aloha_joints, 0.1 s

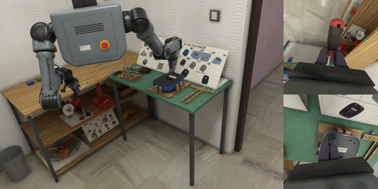R joints 28 23 29 53 -63 -86 -119, 504 -522 130, -1 0 -100, -56 -83 0, 8. L joints -31 4 7 126 -43 -68 -4, 312 224 144, 37 -11 -92, 67 72 18, 27. Torso joints 603. Base. Camera -1210 -113 933, 86 -7 -51, -14 -98 -11
[-0.549, 0.069, 0.131, 2.207, -0.750, -1.191, -0.077, 0.28, 0.487, 0.393, 0.502, 0.919, -1.092, -1.496, -2.084, 0.08, 0.603, 0.000, 0.000, 0.000]

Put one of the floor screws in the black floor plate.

[-0.549, 0.068, 0.131, 2.208, -0.752, -1.191, -0.077, 0.00, 0.500, 0.404, 0.461, 0.888, -1.086, -1.461, -2.123, 0.00, 0.603, 0.000, 0.000, 0.000]
